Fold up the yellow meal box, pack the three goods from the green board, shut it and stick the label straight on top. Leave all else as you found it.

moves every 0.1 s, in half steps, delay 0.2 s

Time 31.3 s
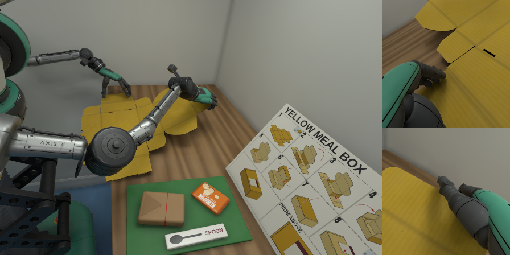C535 R521605446501592540585478548000t564596580i523581605m504585611r487578606l469569591e466585339 L425631487511597476401509492096t516512622i521394624m505394625r488393621l472396602e318596473

R435414474499484502500 Lm497498501
R430420470501482503500 Lt497495501
R425428466503480503500
R419438464504478506500 Lm496498500
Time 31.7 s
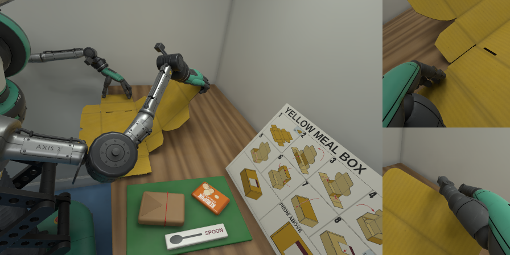C535 R507586441497592540581479555000t564596580i523580605m504585611r487578606l469569591e468582332 L425632487507597476401505491096t516513622i521394624m506394625r488393621l472396602e319596474

R415446465504474508500 L496532499498500499500
R410454465504470508500 Lt497495501m496497500
R406462466504468508500 Lm496498500
R402474465504468508500 Lm496498500
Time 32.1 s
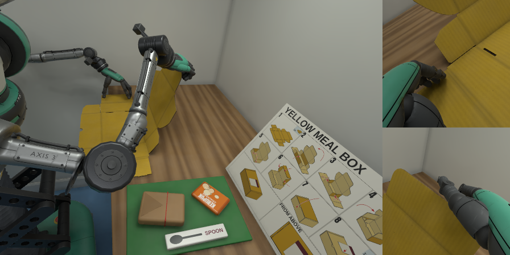C535 R491575433489590542573479565000t564596580i523580605m504585611r487578606l469569591e469583326 L425632487507597476401505491096t516512622i521394624m505394625r488393621l472396602e319596474

R400488464504466508500e494516466 Lt496495501
R402502465505464510500e491522465 Lm495498501
R402512465503462510500i501499500
R410520465503460510500 Lm495497501
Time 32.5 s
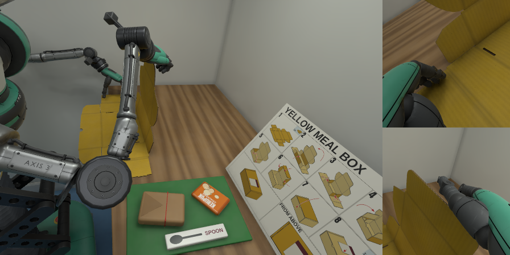C535 R470569425476588541557479579000t564596580i523580604m504585611r487578606l469569591e468585320 L425632487507597476400505492096t515512622i521394624m505394625r488393621l472396602e319596474

R427524467502460511500
R444526471504460512500i500500501 Lm496497500
R460526474504460512500
R472532478504460512500
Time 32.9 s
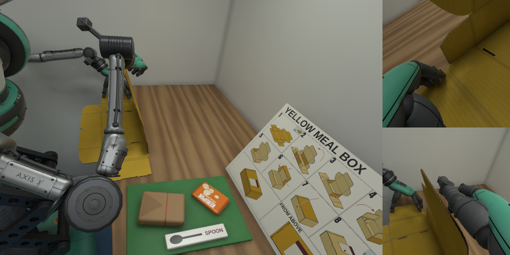C535 R448573415459585534532479592000t564596580i524580605m504585611r487578606l469569591e464593312 L425631487507597476400506492096t515512623i521394624m504394626r488393621l472396602e318596474

R479536480504462512500i499499500 Lt497496500
R486540485504462512500
R495544490504462512500
R504552495505460510500 Lt495495501
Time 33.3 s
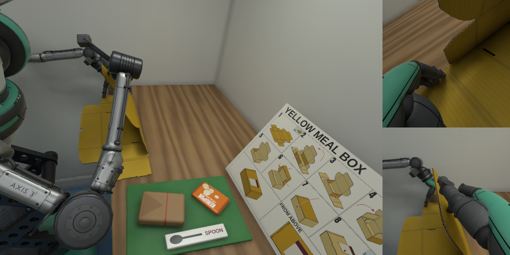C535 R441579409444580523507476597000t564596580i523581605m504585611r487578606l469569591e460600309 L425632487507597476400505492096t515512622i521394624m504393625r488393621l472396602e318596474

R515560499506460506500 Lt496495501
R523568499506464502500i500500499 Lt497495501
R527576496503466499500 Lm497498500
R537582502499476496500
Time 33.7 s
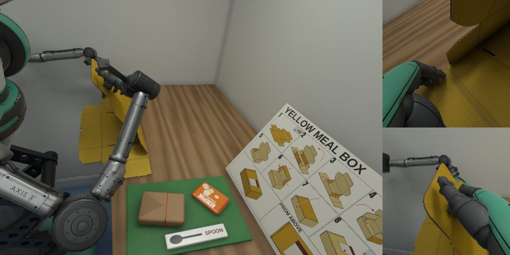C535 R442588406435576512484472595000t564596580i523580605m504585611r487578606l469569591e457605312 L425632487507597476400505492096t515512622i521394624m504393625r488393621l472396602e319596474

R555586512495490490500
R564590517492500485500
R566590518491504482500i500500501 Lm497499500
R556582517492504480500m501499501
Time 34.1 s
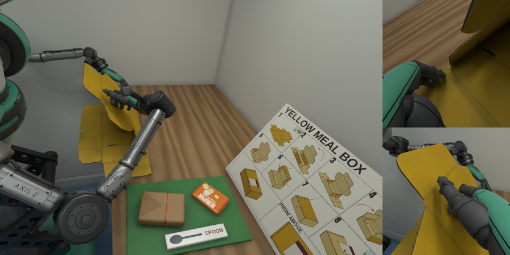C535 R449605406436577501467472590000t564596580i523580604m504585611r487578606l469569591e456607316 L425632487507597476400505492096t515512622i521394624m504393625r488393621l472396602e319596474

R542566514493504478500
R523544512496502482500 Lt497495500
R510520508499502489500
R504506506
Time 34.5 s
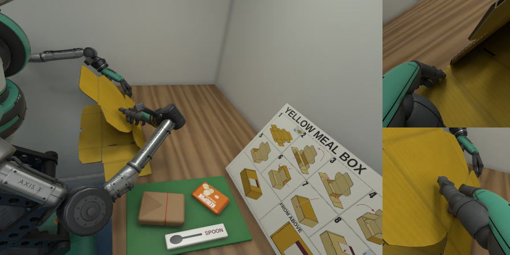C535 R462622408448585498466482592000t564596580i523580605m505584611r487578606l469569591e457606319 L425632487507597476400505492096t515512622i521394624m504393625r488393621l472396602e319596474

Lm497500501
hold
Lm497501501
Lt497496501
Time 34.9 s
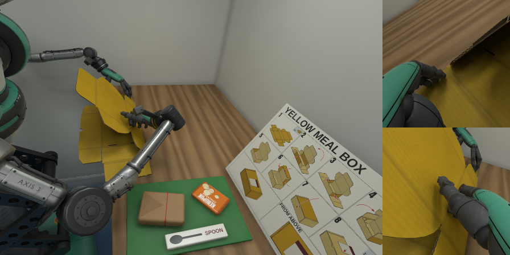C535 R463624408451587499466482592000t564596580i523580605m505584611r487578606l469569591e457606319 L425632487507597476400505492096t515512622i521394624m504392625r488393621l472396602e319596474

Ri501501500 Lm497501501
R493508502
R475520494498502499500
R467524491498504499500m499500500
R479518495 Lm496500501
R492514499497500501500i499500501m500501502
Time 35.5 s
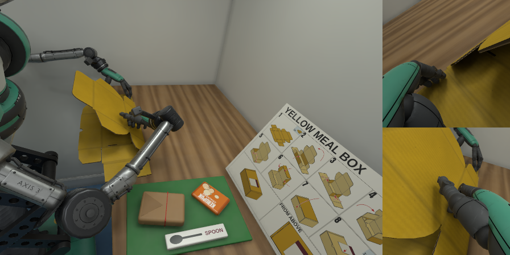C535 R461625408451587499467482593000t564596580i524581605m505584610r487578606l469569591e456607317 L425632487507597476400505492096t515513622i521394624m505394625r488393621l472396602e319596474

Rm500501502 Lm496501501
hold
Rm500501503
R507502504499498497500i500500501
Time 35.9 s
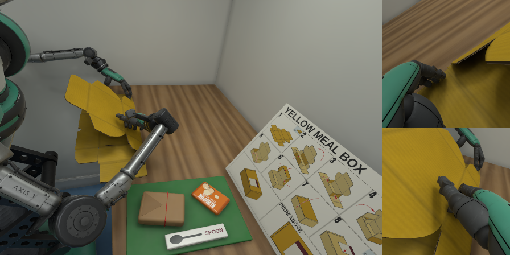C535 R458626407451587501469481593000t564596580i523581604m505584609r487578606l469569591e454608314 L425632487507597476400505492096t514513622i521394624m505393625r488393621l472396602e319596474

R525478508498500493500
R551464513499502489500m500501503 Lm495502501
R572472518503502486500m500500501
R583490509505502485500m500499499
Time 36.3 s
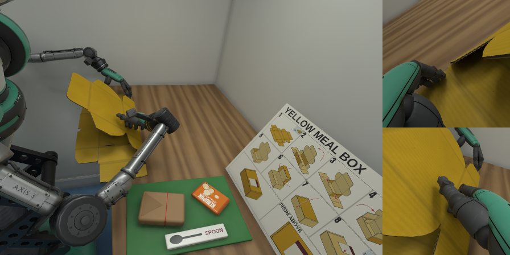C535 R461623407454589501468482593000t564596580i523581605m505585612r487578606l469569591e457606316 L425632487507597476400505492096t514513622i521394624m505393625r488393621l472396602e319596474

R585500493506504483500m500499498
R582502471506504481500t501500500
R574502449505504479500
R564502437506504477500e501488441
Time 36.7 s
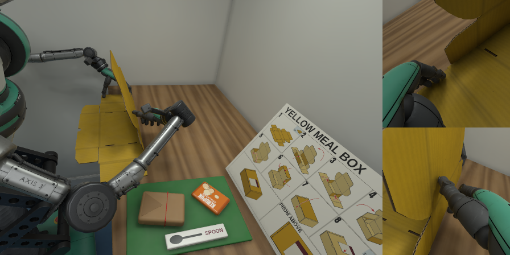C535 R476620408462592505468482593000t564596580i523581605m505584612r487578606l469569591e460602319 L425632487507597476400505492096t514513622i521394624m504393625r488393621l472396602e319596474

R553502436506506475500t501499500
R543500441509508473500 Lm495502501
R532502443510510472500
R521500456506510477500 Lm495503501
